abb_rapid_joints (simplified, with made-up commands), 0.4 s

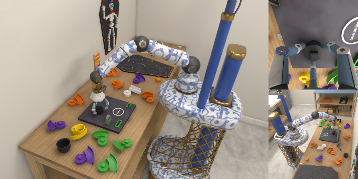R joints -18 63 28 70 -31 54 -99, 548 311 43, 0 -1 -100, -86 51 0, 55, tips 0 -33 146, 31 18 147, -32 19 147. Torso joints 577. Base. Camera -29 1229 999, 28 -75 -59, -92 -38 5
MoveAbsJ [-17.6,63.2,27.5,70.2,-31.1,54.4,-99.0], v10, fine, tool0;
g_MoveTo 54.6;
Set_thumb [0.0,-33.4,145.8];
Set_index [30.5,18.1,146.7];
Set_middle [-32.0,18.6,146.6];
Set_torso [576.6];
Set_base [0.0,0.0,0.0];

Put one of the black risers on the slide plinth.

MoveAbsJ [-17.4,61.9,27.8,70.7,-30.8,55.1,-99.1], v30, fine, tool0;
g_MoveTo 92.5;
Set_thumb [0.0,-54.5,146.7];
Set_index [47.1,27.8,146.8];
Set_middle [-48.2,27.6,146.6];
Set_base [0.2,0.1,0.0];
